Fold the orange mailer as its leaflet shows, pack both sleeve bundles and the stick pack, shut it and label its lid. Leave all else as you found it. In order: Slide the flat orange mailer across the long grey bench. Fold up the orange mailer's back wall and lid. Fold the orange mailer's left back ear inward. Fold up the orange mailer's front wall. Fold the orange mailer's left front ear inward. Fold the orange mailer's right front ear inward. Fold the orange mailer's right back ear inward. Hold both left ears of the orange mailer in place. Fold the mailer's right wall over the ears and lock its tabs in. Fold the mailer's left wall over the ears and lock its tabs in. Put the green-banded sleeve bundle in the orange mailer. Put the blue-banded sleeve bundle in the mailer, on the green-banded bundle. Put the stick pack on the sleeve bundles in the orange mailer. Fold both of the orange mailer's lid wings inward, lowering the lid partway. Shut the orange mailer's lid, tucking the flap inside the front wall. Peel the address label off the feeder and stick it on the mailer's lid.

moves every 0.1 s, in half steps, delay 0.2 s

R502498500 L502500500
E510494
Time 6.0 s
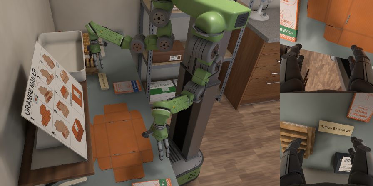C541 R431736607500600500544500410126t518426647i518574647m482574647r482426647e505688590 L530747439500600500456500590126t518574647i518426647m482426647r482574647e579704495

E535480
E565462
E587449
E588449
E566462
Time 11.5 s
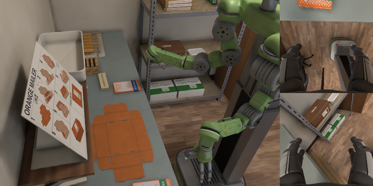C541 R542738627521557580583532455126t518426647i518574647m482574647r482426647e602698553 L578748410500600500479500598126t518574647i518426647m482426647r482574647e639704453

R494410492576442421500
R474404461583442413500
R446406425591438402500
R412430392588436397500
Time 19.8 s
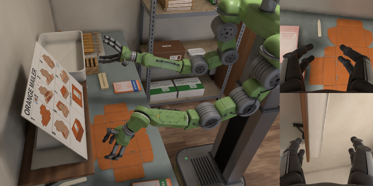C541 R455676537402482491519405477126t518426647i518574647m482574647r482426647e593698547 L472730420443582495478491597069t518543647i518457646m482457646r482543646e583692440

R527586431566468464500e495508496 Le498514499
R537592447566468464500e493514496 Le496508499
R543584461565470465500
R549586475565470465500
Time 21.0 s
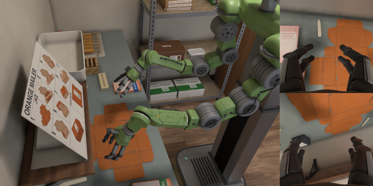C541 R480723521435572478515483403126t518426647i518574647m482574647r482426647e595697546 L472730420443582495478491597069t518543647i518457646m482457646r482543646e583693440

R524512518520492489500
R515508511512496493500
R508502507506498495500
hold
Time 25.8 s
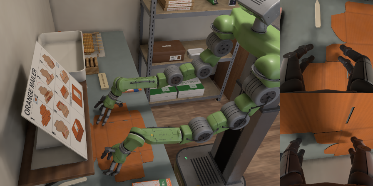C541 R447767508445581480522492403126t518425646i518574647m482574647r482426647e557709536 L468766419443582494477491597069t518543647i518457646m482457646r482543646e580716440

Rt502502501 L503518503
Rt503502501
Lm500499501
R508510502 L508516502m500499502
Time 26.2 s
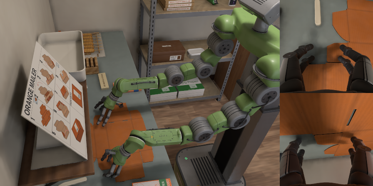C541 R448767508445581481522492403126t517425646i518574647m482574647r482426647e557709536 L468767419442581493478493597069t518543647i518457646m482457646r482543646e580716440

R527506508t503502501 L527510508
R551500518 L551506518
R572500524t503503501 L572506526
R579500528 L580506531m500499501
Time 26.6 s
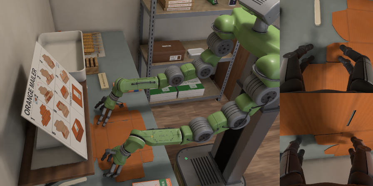C541 R450767509445581481523493403126t518425646i518574647m482574647r482426647e562712537 L470767420442581493478493597070t518543647i518457646m482457647r482543646e584720441

R575502529 L577508530
R565504528 L567508529
R559504526 L561508527
R559504526t501500500 L559508526
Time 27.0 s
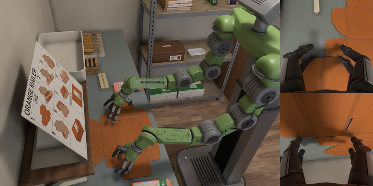C541 R465766514445581480523492403126t519427647i518574647m482574647r482426647e576719541 L485767425442581493478492597070t518543647i518457646m482456647r482543646e598727445

R561504527 L561508527
R561504527 L563508526m500501500
R561504527t500499499 L563508528
R561504527 L561508527
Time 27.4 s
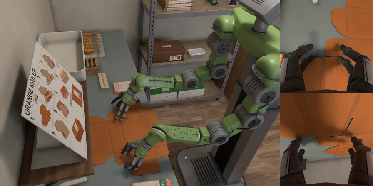C541 R476767519445581480523492403126t519427647i518574647m482574647r482426647e588722544 L496767431442581493478492597070t518543647i518457646m482456647r482543646e609731448

R561504527 L561508527m500501500
R557504526 L559508524
R546502520 L550508520
R534502512 L535508515
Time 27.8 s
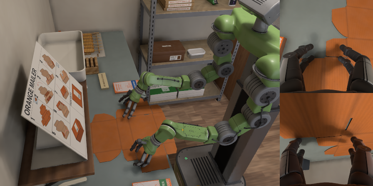C541 R488767524445581480523492403126t519426646i518574647m482574647r482426647e599724547 L507767436442581493478492597070t518543647i518457646m482457647r482543646e620733450

R517502507 L519508508m500499500
Rt501500501
R502502501
hold
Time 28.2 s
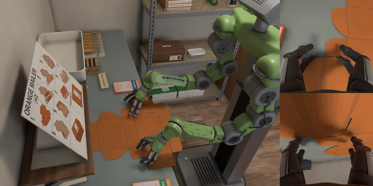C541 R493767527445581480523492403126t519426646i518574647m482574647r482426647e603725547 L513767438442581493478492597070t518543647i518457646m482457647r482543646e624734451

R502502501 L504506501
R494498500 L498502499
R488490498t500501500 L489494496
R484472497 L473470492506500500500
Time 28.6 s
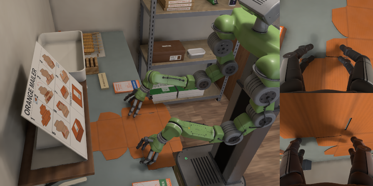C541 R493767527446582480522492403126t519425647i518574647m482574647r482426647e603724547 L513767438442581493478492597070t518543647i518457646m482457646r482543646e623734451

R494456494 L462448488513500500500
R527464473504500493500 L462450486525502499500
R563484450509500486500t500499500 L471468487534502498500
R584496438512500483500 L477478487540502498500
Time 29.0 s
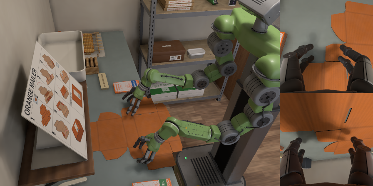C541 R491761526446582480522491403126t519427647i518574647m482574647r482426647e601722547 L506761437443582498478487597070t518543647i518457646m482457647r482543646e615730448

R590500440512500481500 L481484488543502496500
R590502440512500481500 L483488488543504496500e462486466
R590504444510498482500 L485492489541504496500e463488464
R592506446508498481500 L484494491541504496500
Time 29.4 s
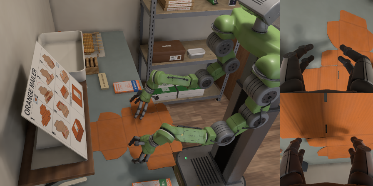C541 R507760514456589487521496402126t519426647i518574647m482574647r482426647e607720545 L502757435445580522479460589070t518543647i518457646m482457647r482543646e606726442

R592504451506500481500 L484492491541502496500
R594508451506500479500e516496503 L486494491541502496500
R596512454504500480500e513500504 L486496491542504494500
R596520460504500480500e517500507 L483496493542504494500
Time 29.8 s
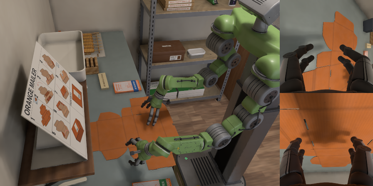C541 R526761503467594492521499402126t519426647i518574647m482574647r482426647e612718546 L498755433448572546479437575070t518543647i518457646m482457647r482543646e599723435

R590524467503498482500 L479496494542504494500
R559530478502498488500 L475498492540504493500
R526530491 L468500494537504495500
R506530500 L460518507526502497500
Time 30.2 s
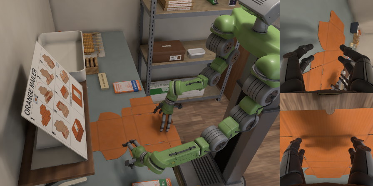C541 R544766496478597495522500402126t519426647i518574647m482574647r482426647e616717548 L494755433453557567477419554070t518543647i518457646m482457647r482543646e590717426

R501526502 L455534518513500498500
R501516502 L469528518502500499500
Rt500501500e497518497 Le484488499
hold
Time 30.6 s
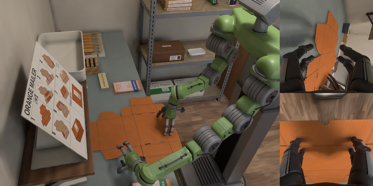C541 R545771495480598495522500402126t519425647i518574647m482574647r482426647e616719548 L486758434455546577476411540070t518543647i518457646m482457647r482543646e579710421

hold
hold
Rt500501500
hold
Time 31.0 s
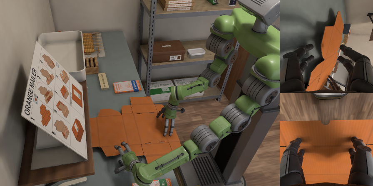C541 R545771495480598495522500402126t519426647i518574647m482574647r482426647e616721548 L485759434455547576476412541070t518543647i518457646m482457647r482543646e580710422

L501500502
L501500504
hold
hold
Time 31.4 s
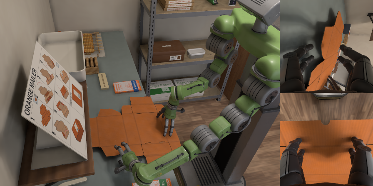C541 R545771495480598495522500402126t519426646i518574646m482574647r482426647e616721548 L485759435455547576476412541070t518543647i518457646m482457647r482543646e579710422

hold
L497502524
L494504546
L490504560
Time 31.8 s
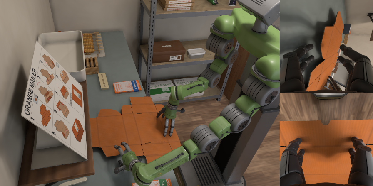C541 R545771495480598495522500402126t518426646i518574646m482574647r482426647e616721548 L485760436455547576476412541070t518543647i518457646m482457647r482543646e579710422

Rt499502501i500499500 L489500557
L488500559
R498496499 L489498555
R484478497500500492500 L493498536
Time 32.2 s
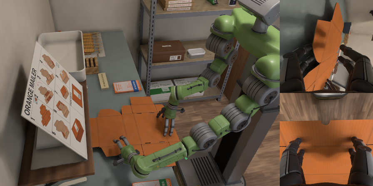C541 R545771495480598495522500402126t518426646i518574646m482574647r482426647e616721548 L482761448455547576476412541070t518543647i518457646m482457647r482543646e580713429

R466462494503500484500t500501501i500499501
R444466493505500478500t501500500i500500501
R428486497506500475500t501499500
R418496500506500475500 L502498501
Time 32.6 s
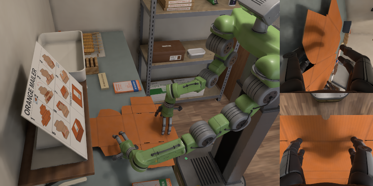C541 R539766494489599497522499402126t518427647i518574647m482574647r482426647e607717542 L481761452455547576476412541070t518543647i518457646m482457647r482543646e580713431

R422500503505500476500i500500499
R451508502502500486500
R482520503
R504530501i500501500
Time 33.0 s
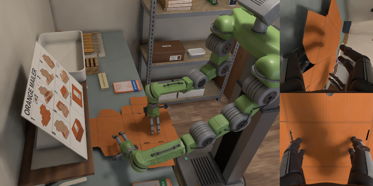C541 R525767494506600500521499402126t519426647i518573647m482574647r482426647e588711532 L481761452455547576476412541070t518543647i518457646m482457647r482543646e580714431

R504526501
R504520501 Lm500502500
Lm500504500
R503514503 Lm500505500
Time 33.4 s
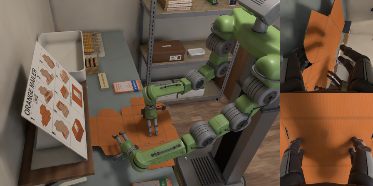C541 R524770494504600501522500402126t519426647i518575647m482574647r482425646e588713532 L481760452455547576476412541070t518543647i518457646m482453647r482543646e580714431

Rr500502501 Lm500506500
Rt500500499 L503496503499500502500
R503514505499502498500i500499500 L515482511500506513500m500507499
R500514506e498502501 L530468520501514525500m500508499e533532508
Rt499501500r500503501 L539458522498522533500e535532509
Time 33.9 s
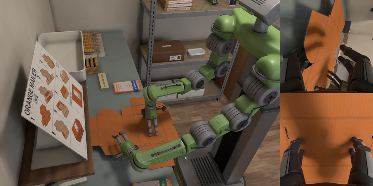C541 R524770494504600500521500402126t519426646i518575647m482574646r482425646e589713533 L482760452455546576478411541070t518543647i518457646m482454647r482543646e582715431

R503514505499502496500 L542456521493528538500m500509499
L542458519488530540500
Rt500501501m500498501r500503502 L547466518488530540500m500510500
Rr500504502 L549472517488530540500
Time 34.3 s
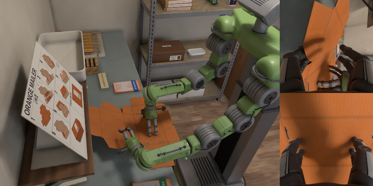C541 R524770494504600501520500402126t518426646i518574646m482575646r482425646e588713532 L489752456457538582507411545070t518543647i518457646m482454646r482543646e589720433

L549478517490532541500m500510500
Rr500504502 L549484517490532541500
R503514505m500497501 L548488515490532541500m500509500
L548494513490532541500m500509500
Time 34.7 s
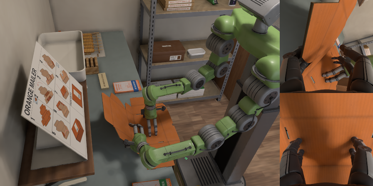C541 R524770494504600501520500402126t518426647i518574646m482575646r482425646e588713532 L499746459464534587542423548070t518543647i518457646m482456646r482543646e593723434

Rr500505502 L549498511490534541500m500509500
R505514506498500499500m500497502 L545504510490534541500
R505514506497500503500t501500500 L542508507488534538500t500501500i500499500m500507500r500501500
R505514506495500511500i500499501m500496502 L541512504488532538500m500505500
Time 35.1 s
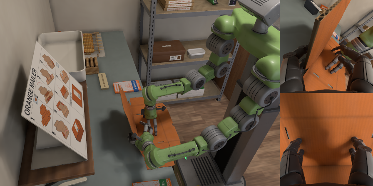C541 R524770494504600501520500402126t518426647i518574646m482575646r482425646e588713532 L509745461473532591572444541070t518543647i518457646m482458646r482543646e596725434

R507514504495500517500 L539514502488534538500t500502500i500498500m500503500r500503500
R507512504494500521500m500495501 L538518499488534538500t500502500i500498500m500501500
R509510505493500523500m500496501 L534518498487536536500t500502500i500498500m500500501
R509512505492500525500m500499500r500501500 L532522497484536533500t500503500i500497500m500499500r500503500
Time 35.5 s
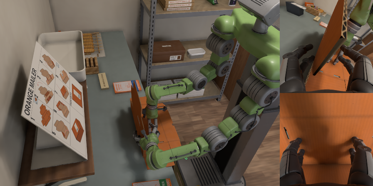C541 R524770494494600499520500402126t519426646i518575646m482574647r482427647e594716535 L517747461485534593592471525072t518544647i518456646m482459647r482544646e597725434

R509512505492500525500t499500500i500498501m500503499r500498499 L528522496480538532500t500502500m500499500r500502500
R506512506492500525500t499501501r500497499 L523522494477538528500t500504500i500496500m500498500r500504500
R506512506492500525500r500497499 L518522495475538526500t500502500r500502500
R506512506493500523500i500497501 L516524495472538523500t500504500i500495500m500498500r500505500
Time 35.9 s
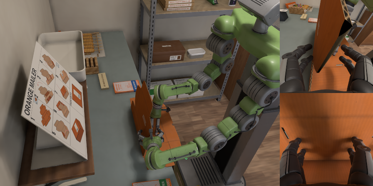C541 R525769494478597495520500402126t519425646i518575647m482572647r482429648e603720540 L523751460499543590600497502078t518547647i518453646m482452647r482547646e594724434

R507512504493500523500e544528528 L512522493471538520500i500498500m500501500r500503500
R507512504495500524500t500502501 L509518492471538518500t500506500i500494500m500497500r500506500
R505512506495498524500t500503501 L505516491472538517500t500502500i500498500m500500501r500502500
R505512506495498524500 L503514490470538516500t500506500i500494500m500494500r500506500
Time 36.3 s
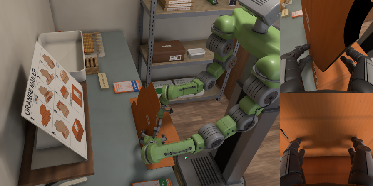C541 R525769494462592492520500402126t518424646i518575646m482573647r482427647e611724545 L527756458513560579596511475088t518551647i518447646m482448646r482551647e590718435

R505514504495498524500i500496501 L499512489470536516500t500501500i500500501m500498500r500502500
R507514504492500527500t501504501 L499514491470536516500t500505500i500497501m500495500r500505500
R507514504493500531500i500495502 L495514494469538520500
R509514505492500539500t502505502i500494502 L497516497468538522500r500503500
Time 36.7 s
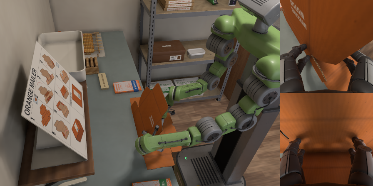C541 R526768495448585489520500402126t518424646i518576646m482573647r482427647e618727550 L527759455523576560585515449100t518556647i518439646m482444647r482556647e587711438

R511514505491498543500t502506502 L499516498471536520500i500503501
R507514504493498531500 L500514500479522513500i500504501
R503514503i500493503 L499506502490508505500i500506502
Rt502507503
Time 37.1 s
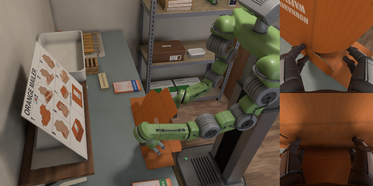C541 R527767495428568485520500402126t518424646i518576645m482573647r482427647e627730559 L527763453523590538566513427106t518559647i518436646m482441647r482558647e587713443

Ri500492503 Li500507502
R499514502500498500500t502508503 Li500508501
Ri500492503 L502504501i500509501
Rt502509503
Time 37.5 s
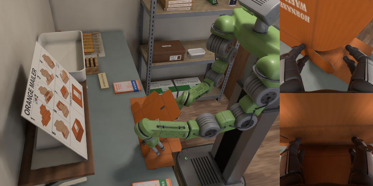C541 R527767495426566485520500402126t518424646i518576646m482573647r482427647e627730559 L527763453523591536565513426106t518559647i518437646m482441647r482558647e588714444

Ri500491503 Li500510502
Rt502509503 Li500511502
Ri500490504 Li500512502
Rt502510504 L502502501503498497500e499492498
R499514502500498494500 L503494503517478484500i500513502
R498514501501498490500i500489504 L505486506533458473500t500498500i500509501m500502500r500498500
R498514501500498492500t503510503i500489504 L503482509538448470500t500497501i500505501m500504501r500495501
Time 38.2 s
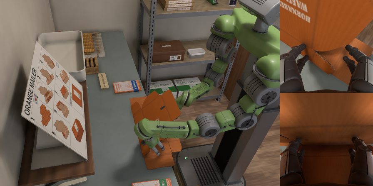C541 R527767495427566485520500402126t518425646i518576646m482573647r482427647e627729559 L527762453524588541570514429102t518559647i518441647m482441647r482558647e587711442

R499516502500498494500t503511503 L503480511537452476500t500494501i500506501m500509501r500490501
R498516501502498486500i500489504 L502484513533458481500t500494501i500507501m500509501r500490501
R496516501503500476500i500489504 L500486513531462482500t500495500m500507500
R496516501505500470500i500488504 L494482513531460480500t500496500i500507500m500505500r500495500
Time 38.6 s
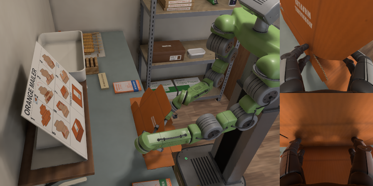C541 R526767495433573486520500402126t519425646i518575646m482573647r482427647e625728557 L527758457519568571592513463089t518553648i518448648m482449648r482549648e588708436

R496518501505500470500 L490476514535454475500t500496499i500506499m500505499r500496499
R496518501505500470500t502512504 L481470513537448467500t500496499i500506499m500506499r500495499
R498518501505500470500 L476468511537446461500t500494499i500506499m500508499r500494499
R498518501505500470500 L460470509532442456500t500494499i500507499m500509499r500493499
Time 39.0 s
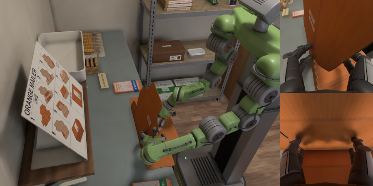C541 R525768495447584489520500402126t519425646i518575646m482573647r482427647e618726550 L525753459505549587600502493078t518548647i518454647m482452647r482544647e592709434

R498520501506500468500i500488504 L444476506525440451500t500492499i500508499m500511499r500492499
R500520500506500468500 L427488499518442447500t500491499i500510499m500512499r500490499
R499520502505500470500 L420502488515446450500t500489500i500513499m500514499r500487499e487506496
R501520502505500470500t502512503 L444510456506462475500t500499501i500498501m500499501r500503501e492510485
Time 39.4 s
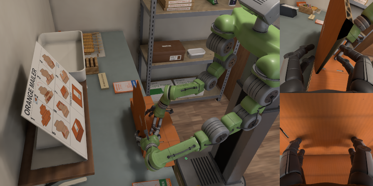C541 R524769495466594493520500402126t519426647i518574647m482573647r482427647e608722543 L513748460482535592590467530060t518539646i518463646m482462646r482536646e593709433

R501520502505500470500 L480514423495480503500t500500501i500497501m500498501r500504501e502510471
R502522501503500470500 L502514404486490519500e509504465
R502520501505502470500t501511503 L510520407483492522500t500497500i500502500m500501500r500499500e512508468
R504520501506502468500i500489503 L512524412479492521500t500496499i500507499m500507499r500493499e516512474
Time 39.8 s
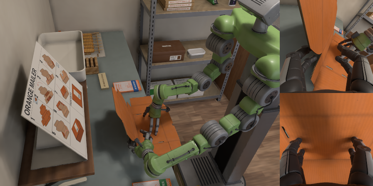C541 R524770494486599497521500402126t519426646i518574647m482573647r482427647e597718537 L506751447468536588580462545056t518536647i518464647m482465647r482535647e592711428

R503518503505500470500 L510530419475492522500t500498500i500502500m500502500r500498500e519516479
R505514504501500482500t501509503e474488490 L491538433471488520500e516522488
Re490504497 L470546447471484520500t500503500i500496500m500496500r500504500
R507514504t500506502i500494502 L452546460473480519500t500503500m500496500r500504500
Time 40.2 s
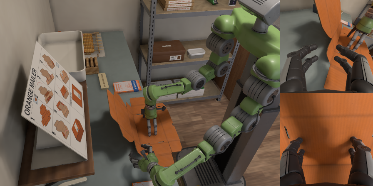C541 R524770494504600501520500402124t520430647i518570648m482574647r482426647e588713532 L506757430456544578581482555050t518533646i518467646m482468646r482532646e596714423

Rt500505502i500496502 L447540469476480516500i500497500
Rt499504502i500497501 L463524484485486508500
Rt499503501i500498501 L483508495
Rt499502501i500499500
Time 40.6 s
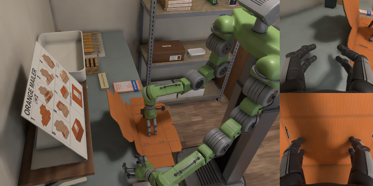C541 R524770494504600501520500402123t519430648i518569648m482574647r482426647e588713532 L497765422443550566575499566056t518536646i518464646m482464646r482536646e595717423

Rt499501500i500500501
Rt499500500i500501500
Rt499499500i500502500
Rt499499500i500502499 L501500504
Rt499498499i500503498r500501500
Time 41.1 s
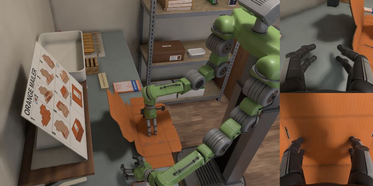C541 R524770494504600501520500402124t519430648i518569649m482574647r482426647e588713532 L497766422443550565575500566056t518536646i518464646m482464646r482536646e595717423

Rt500497499i500504498 L501498504
Ri500505498
hold
Ri500503499
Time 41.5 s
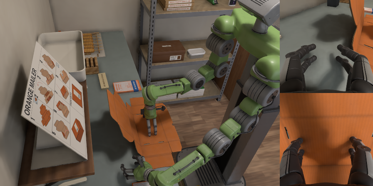C541 R524770494504600500520500402126t518428647i518572647m482574647r482425646e588713532 L497766422443550565575500566056t518536646i518464646m482464646r482536646e595717424

Rr500502501 L498500520
Ri500501500 L493500550
Rt500499499i500499500 L503500566499502502500
Rr500503501 L529496557499506502500
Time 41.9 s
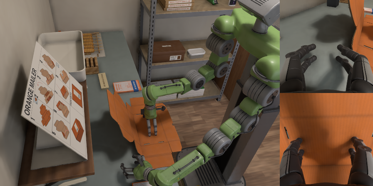C541 R524770494504600500520500402126t519427647i518575646m482574647r482425646e588713532 L496766428443550565575500566056t518536646i518464646m482464646r482536646e596718426

Rt499498499 L547496546499512502500
Rr500503502 L551498547499516502500
Rt500499500m500501500r500504502 L543506557498520501500t500506501
Rt500501501 L536512567498524501500t499508501
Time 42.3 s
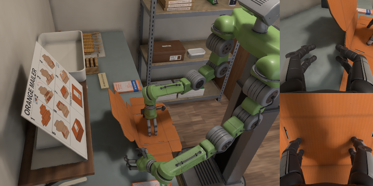C541 R524770494504600500520499402126t518425646i518574646m482573647r482423645e588713533 L503763436446549568579501561050t519530645i518464646m482464646r482534646e602721431

Rt500502501r500508503 L520514573496526505500t499509502r500503500
L500496567495528511500r500501500
Rt500502501r500508503 L494494561495526511500t500499500i500503500m500503500r500497500
Rr500509503 L491496558495520511500t500493499i500511499m500510499r500489499
